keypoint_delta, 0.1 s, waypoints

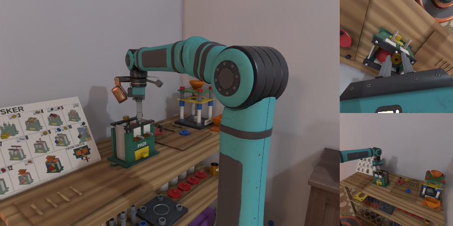R -125 259 946, 0 100 0, 9 0 -100, 27. Base. Camera 464, 0 26 97, 100 0 0

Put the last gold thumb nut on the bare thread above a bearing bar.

R500509500502499473497499527 B499500500
